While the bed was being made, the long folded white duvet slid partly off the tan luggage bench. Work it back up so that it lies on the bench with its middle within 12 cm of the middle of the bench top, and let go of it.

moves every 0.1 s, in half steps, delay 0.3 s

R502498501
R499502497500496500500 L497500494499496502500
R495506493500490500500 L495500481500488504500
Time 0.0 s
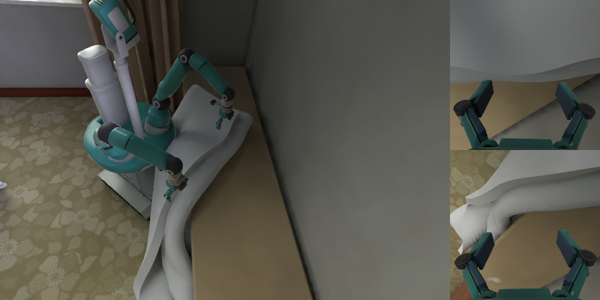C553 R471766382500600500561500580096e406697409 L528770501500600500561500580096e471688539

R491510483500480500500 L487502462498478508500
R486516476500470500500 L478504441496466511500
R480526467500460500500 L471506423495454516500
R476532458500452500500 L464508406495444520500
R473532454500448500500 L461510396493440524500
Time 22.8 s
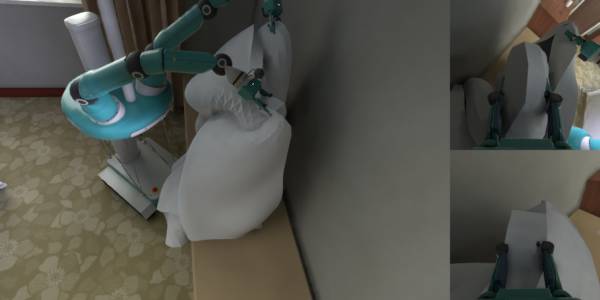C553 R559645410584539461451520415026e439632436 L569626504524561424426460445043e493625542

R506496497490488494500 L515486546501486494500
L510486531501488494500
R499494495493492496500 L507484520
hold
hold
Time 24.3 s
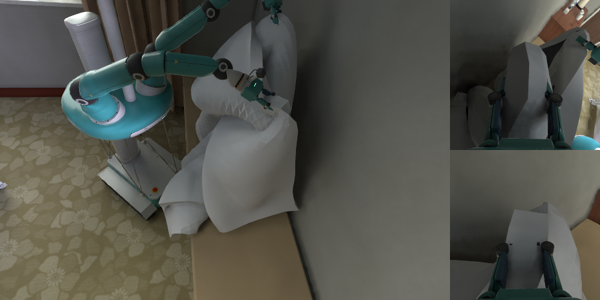C553 R563645413588532466459518410026e439633436 L575626521535558426430463438043e496631548

hold
hold
hold
hold
hold
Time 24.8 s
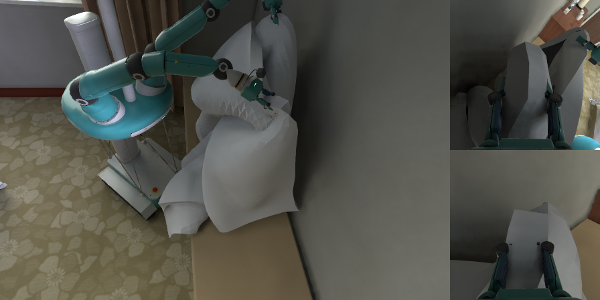C553 R563645413588532466459518410026e439633436 L575626521535558426430463438043e496631548

hold
hold
hold
hold
hold
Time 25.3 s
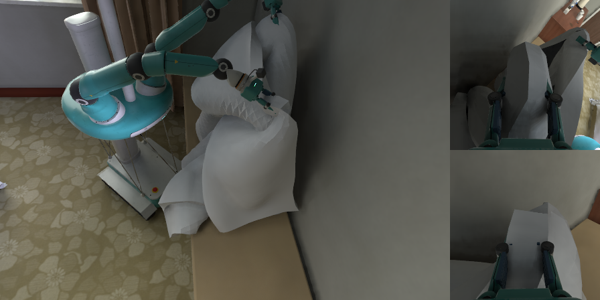C553 R563645413588532466459518410026e439633436 L575626521535558426430463438043e496631548

hold
hold
hold
hold
hold
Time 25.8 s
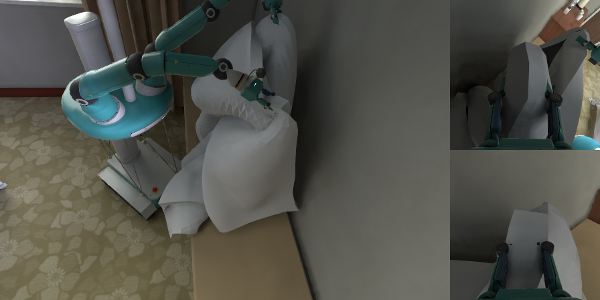C553 R563645413588532466459518410026e439633436 L575626521535558426430463438043e496631548

hold
hold
hold
R499502495 L506494506
R500508496496494500500 L510506503504494498500
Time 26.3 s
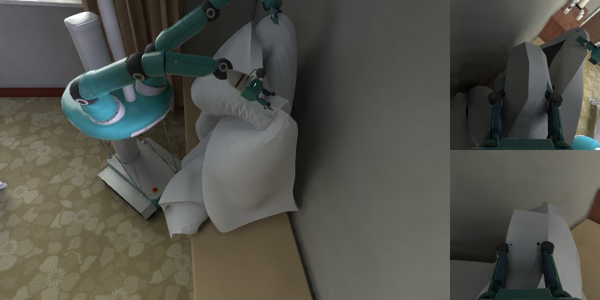C553 R563645413588532466459518410026e439633436 L575626521535558426430463438043e496631548

R503520495497492501500 L514524499507494500500
R506530494499492502500 L522540494508496502500
R509544496502492504500 L526558492511498504500
R513552498505492503500 L529572486513498505500
R512556500505492503500 L528584484515500506500
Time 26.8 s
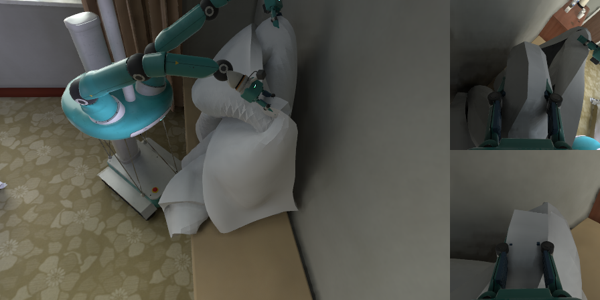C553 R563647413588533467460518410026e440634435 L576629521534559427431463438043e494629549

R511556502507492504500 L526586483515502506500
R511556502507492504500 L526586483515502506500
R511558502509494505500 L524588482515504506500
R508560502510494503500 L521586480515504506500
R506560501510494503500 L518586480513504505500
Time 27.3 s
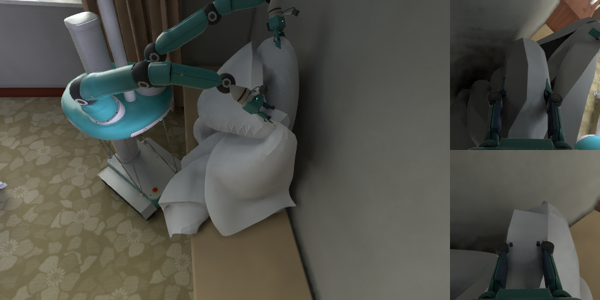C553 R567662413588539472462520410026e444641434 L584651516529567431432464436043e499634546

R503560502510494503500 L514584480510504506500
R501562503511496504500 L513584482509504505500
R502564501511496504500 L511584481507504504500
R502562501511496504500 L509584480507504504500
R500560500511498504500 L509582480507504504500
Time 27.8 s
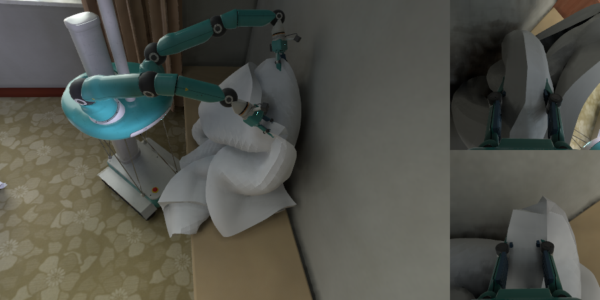C553 R570680413586545478464525410026e448650432 L590675511522574436432466436043e507646542

R500556500510500506500 L510576483505504503500
R499548502510500506500 L508566486505504503500
R499540502510500503490 L504552489
R499526502508500502500 L501536491504502500500
R499514502 L500522496504502500500
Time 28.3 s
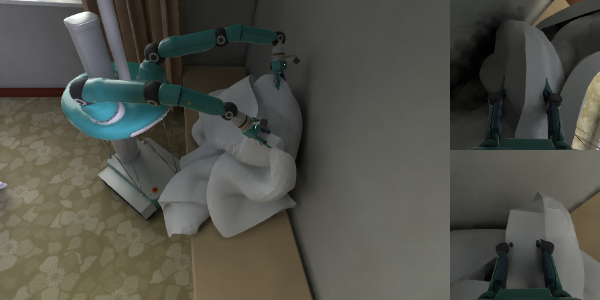C553 R571697412584552483464529412026e451659431 L594698505519577439431466436042e512657538

L498510499
hold
R497496501
hold
hold
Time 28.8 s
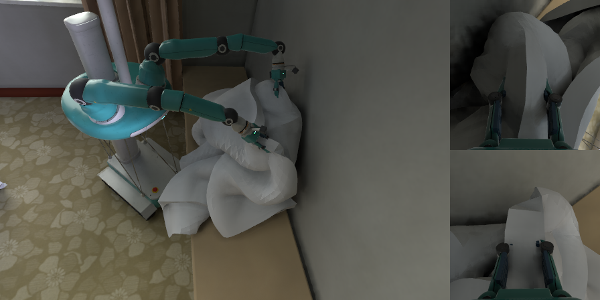C553 R571705413582555485463531412025e452665431 L596708503517578440431466436042e514665536

hold
hold
hold
R496496502
hold
hold
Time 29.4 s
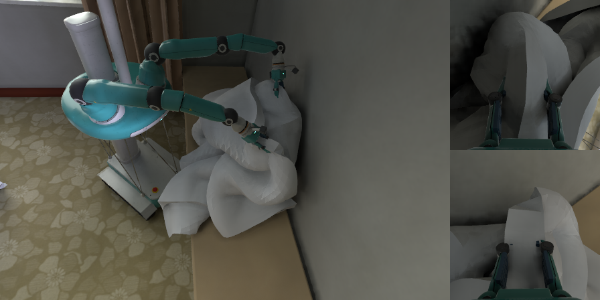C553 R571705413582555485463531412025e452664431 L596708503517578440431466436042e514665536

hold
hold
L499494502500500500500
hold
hold
hold
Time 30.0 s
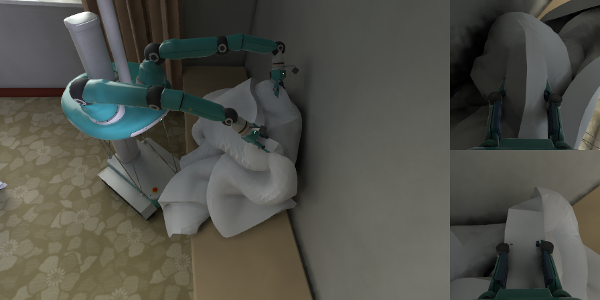C553 R570705413582555485463531412025e452664431 L596708503517578440431466436042e514665536

R499498502502502501540 L496500500502500501540
R499498502502502501540 L496500500502500501540
R499496502503500499540 L497498501502502501540
R498496499503500499540 L498498499500502500537
R498496499501500498540
R497496501501500498537
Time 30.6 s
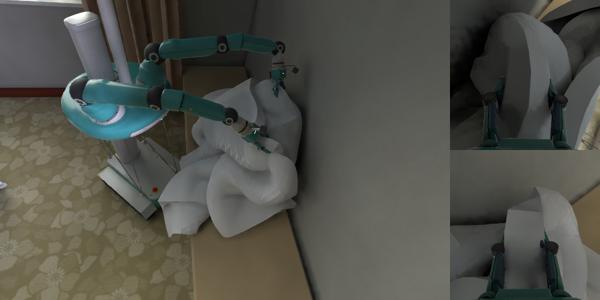C553 R571705413582555484463530412040e452664431 L596708503518578440431466436059e514664536

L498496503
hold
hold
R491490504499500502500 L497490505503500499500
R478480506 L493476512
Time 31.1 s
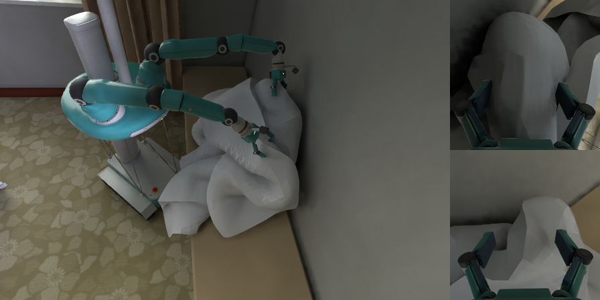C553 R570705413582555485463532413096e452664431 L596708503517578440431466436096e514665536

R460460509500502504500 L489450526
R442444513502502508500 L487428543499498497500
R431432516501500510500 L484414551498498496500
R427428515501500510500 L482406552498498496500
R430424513 L484404548497496494500
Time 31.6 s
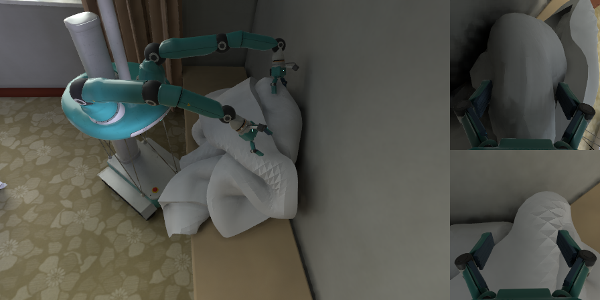C553 R566701413581556484462531413096e448654429 L595703506517579441431467436096e513661537

R437420512 L488402544496494491500
R445412512499500497500 L488398537494492490500
R452408511499500495500 L488396532493490489500
R457410510499498495500 L489400531493492489500
R460416509501498494500 L492406530494492487500
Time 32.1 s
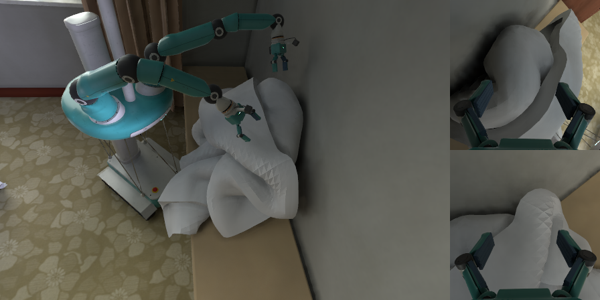C553 R548682417578561485460530413096e433628427 L591678519524576439431469434096e507648545

R468432507500500496500 L494426522494492490500
R476452505499500497500 L495446513495496493500
R489474503499500497500 L498470508498498496500
hold
R500498500 L502498501
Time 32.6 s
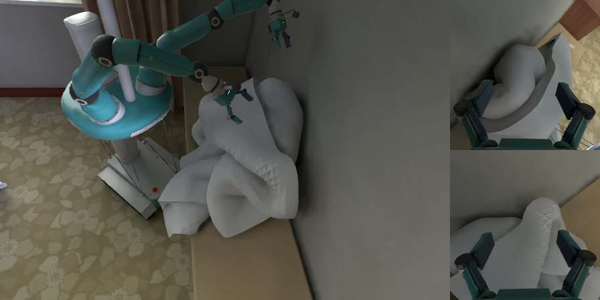C553 R537659419582556485462531413096e419615428 L589653527537569437434472431096e502639548

hold
hold
hold
hold
hold
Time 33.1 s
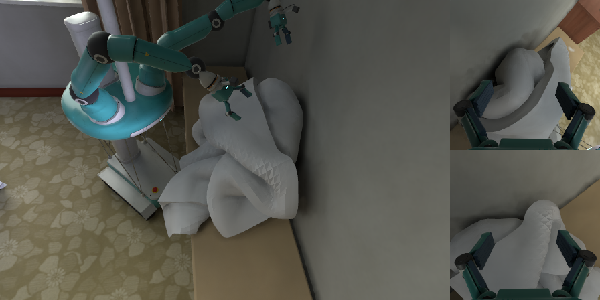C553 R536656419582555485463532413096e416613428 L588650528539568437434473430096e503642548

hold
R500498500
Le496496502
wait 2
R492504498504504505500 L495496501503506495500
R483514493509510508500 L488492500506516490500
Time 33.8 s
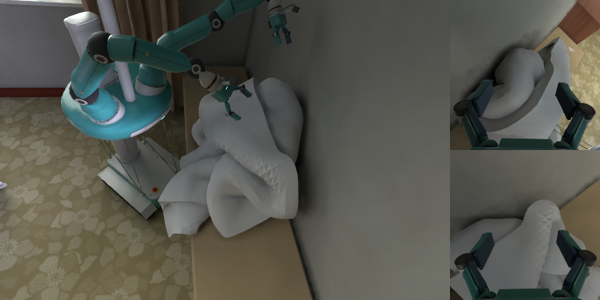C553 R536656419582555485463532413096e417614428 L588650528538568437434473430096e503641548

R473526487516520512500 L479488500513526482500
R463538483524528518500 L475486499519536474500
R455548478531536522500 L467482497523548467500
R448556474535540527500 L463484497526556462500
R445560475537542528500 L460484498527558460500
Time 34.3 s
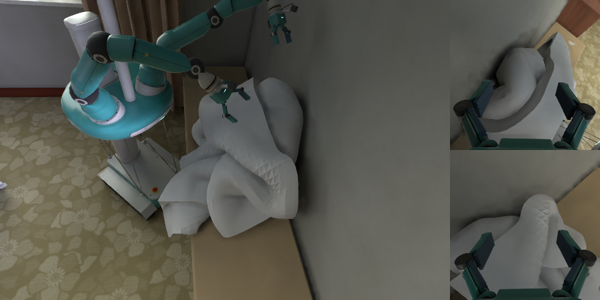C553 R533660417578561482454535419096e416613428 L586649528537568436424482437096e501637549

R443560474539542529500 L459482499527558460500
R443560474539542529500 L459480499527558460500
R445560475537542528500 L460482498529558461500
R445562475537540528500 L460482498526558462500
R445564475540540527500 L460482498525560461500
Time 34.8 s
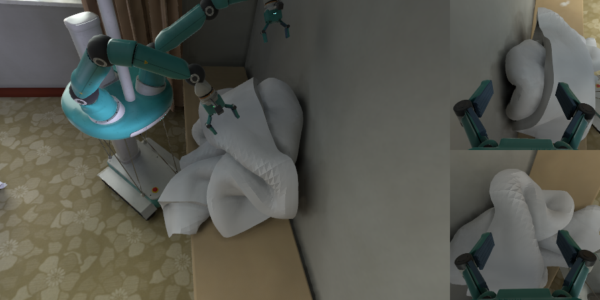C553 R519676410553583482420541456096e417615425 L577645527529572437404524483096e494629550

R445568475541538526500 L460482498522562462500
R445570475542536524500 L460482498521564464500
R447570476543536522500 L460482498520564465500
R447570476544536521500 L462482499520564465500
R446570478544536521500 L462482499520564465500
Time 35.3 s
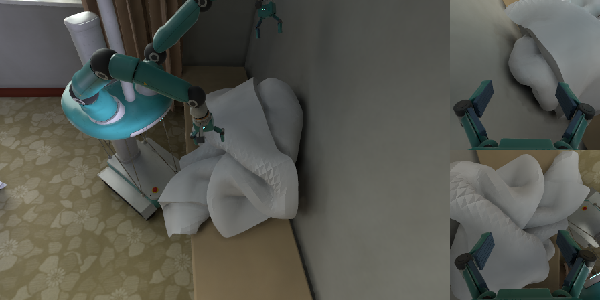C553 R504694403525597501403525503096e420621416 L566641526523578441427554542096e486620549

R444570477541536521500 L460482498520564465500
R447570476542534520500 L459482499518564464500
R447570476543534518500 L459482499517566466500
R448572474544532516500 L462482499516566468500
R449574475545532514500 L462482499515566467500
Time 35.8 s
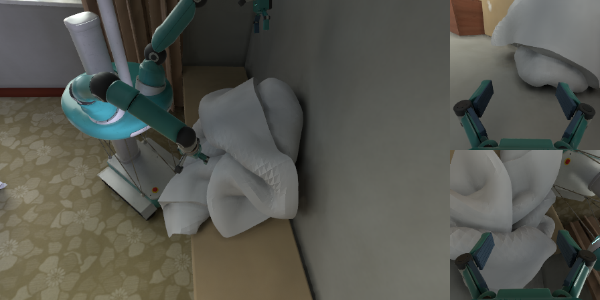C553 R489714397511593534409496542096e421633402 L556637525515583446486556581096e481616548

R448576477545530510500 L460480498514568469500
R447574476544528507500 L459480499513568470500
R448576474544528504500 L460480498512568472500
R449576475544528504500 L462484499512570472500
R449576475545528505500 L462482499512570472500
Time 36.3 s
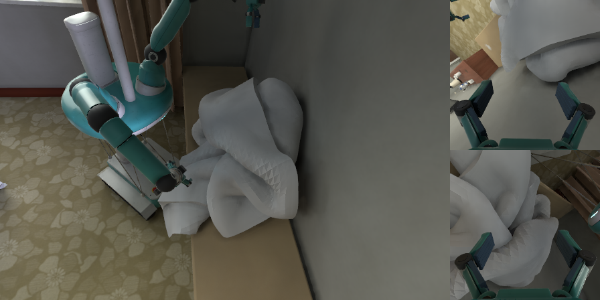C553 R475735390514573567428462558096e417653385 L545632525509587451553537576096e474611548

R449574475545528505500 L461482500511568474500
R455566478539526504500 L466484499510560475500
R464556482532522505500 L470486499508550479500
R476540486523516504500 L478490501505536484500
R483524493515510502500 L487492502503524490500
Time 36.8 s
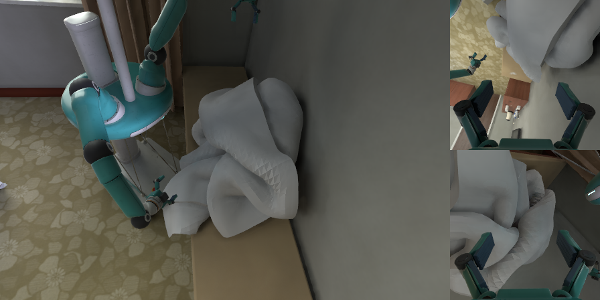C553 R461756383532541585446434552096e407685374 L534628524502590457596511527096e469608547

R492510498
hold
L499498502500500500500
L497498501
hold
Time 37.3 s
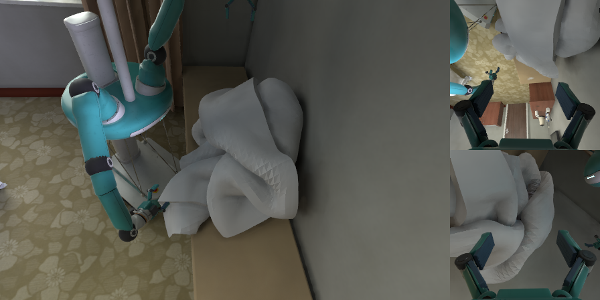C553 R455767379543525587454423544096e402706376 L529626524502592461600497497096e465606547

hold
R500504500e500506500 L499504502e500508500
R500514500e500516500 L499514502e500518500
R499524502e500528500 L499524502e500528500
R499534502e499538502 L500534500e500534500
